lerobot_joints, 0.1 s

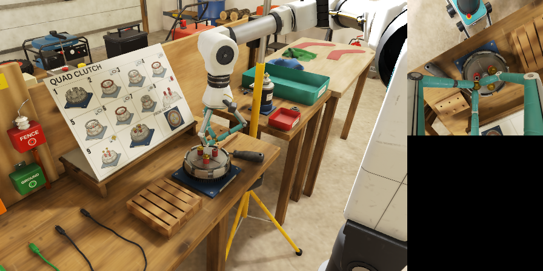R joints 88 56 -102 110 -96 77 -155, 438 -202 83, 0 2 -100, 87 49 1, 15, tips 0 -9 166, 14 8 168, -14 8 167. Torso joints 434. Base. Camera 59 414 591, 48 -69 -54, -82 -57 0
{"j1.pos": 88.3, "j2.pos": 56.2, "j3.pos": -102.0, "j4.pos": 110.0, "j5.pos": -95.7, "j6.pos": 76.9, "j7.pos": -154.9, "grip.pos": 9, "thumb_x.pos": 0.0, "thumb_y.pos": -9.3, "thumb_z.pos": 165.5, "index_x.pos": 14.3, "index_y.pos": 7.9, "index_z.pos": 167.8, "middle_x.pos": -13.9, "middle_y.pos": 7.9, "middle_z.pos": 166.6, "t1.pos": 434.2, "forward.pos": 0.0, "left.pos": 0.0, "turn_left.pos": 0.0}

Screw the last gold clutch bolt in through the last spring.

{"j1.pos": 86.8, "j2.pos": 55.4, "j3.pos": -102.4, "j4.pos": 109.9, "j5.pos": -97.1, "j6.pos": 75.2, "j7.pos": -158.3, "grip.pos": 0, "thumb_x.pos": 0.0, "thumb_y.pos": -3.1, "thumb_z.pos": 162.3, "index_x.pos": 2.4, "index_y.pos": 2.6, "index_z.pos": 160.9, "middle_x.pos": -3.1, "middle_y.pos": 3.6, "middle_z.pos": 160.7, "t1.pos": 434.2, "forward.pos": 0.1, "left.pos": -0.1, "turn_left.pos": 0.0}
